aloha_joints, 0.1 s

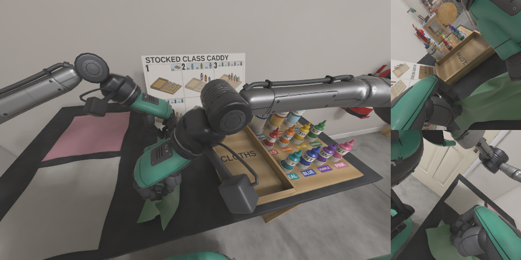R joints 115 44 -93 135 103 -51 -5, 299 29 113, 0 0 -100, -8 100 0, 0, tips 15 44 122, 21 56 125, 4 54 124, -13 51 121, -28 53 109. L joints 90 44 -69 108 100 -70 -24, 467 33 115, 1 0 -100, -8 100 0, 0, tips 16 -42 123, 20 -56 126, 4 -54 124, -12 -50 121, -28 -53 109. Torso joints 175. Base. Head -9 31. Camera 181 -13 402, 71 -13 -69, -15 -99 3
[1.572, 0.772, -1.197, 1.891, 1.745, -1.230, -0.420, 0.00, 0.016, -0.042, 0.123, 0.020, -0.056, 0.126, 0.004, -0.054, 0.124, -0.012, -0.050, 0.121, -0.028, -0.053, 0.109, 2.008, 0.767, -1.621, 2.358, 1.806, -0.886, -0.085, 0.00, 0.015, 0.044, 0.122, 0.021, 0.056, 0.125, 0.004, 0.054, 0.124, -0.013, 0.051, 0.121, -0.028, 0.053, 0.109, 0.175, 0.000, 0.000, 0.000, -0.152, 0.549]

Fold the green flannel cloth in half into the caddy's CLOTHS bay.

[1.607, 0.760, -1.172, 1.881, 1.769, -1.270, -0.398, 0.00, 0.017, -0.054, 0.118, 0.020, -0.047, 0.122, 0.005, -0.052, 0.123, -0.012, -0.051, 0.121, -0.028, -0.053, 0.109, 2.022, 0.793, -1.567, 2.353, 1.880, -0.922, -0.111, 0.00, 0.017, 0.053, 0.118, 0.020, 0.049, 0.123, 0.004, 0.052, 0.123, -0.013, 0.051, 0.121, -0.028, 0.053, 0.109, 0.175, 0.000, 0.000, 0.000, -0.152, 0.550]
